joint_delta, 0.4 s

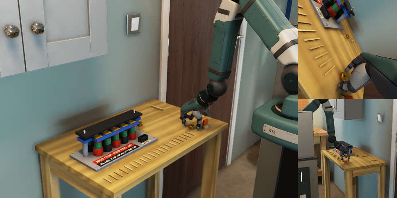R joints 103 41 134 -35 -27, -41 -429 20, -29 -4 -96, 15 -99 0, 22, tips 15 21 124, 16 73 126, 6 43 75. Torso joints 657. Base. Camera 1068 294 628, -71 -61 -35, -66 75 2

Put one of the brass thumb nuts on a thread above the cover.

R499507499494501492t500505500i499493499m500500500 B500500500
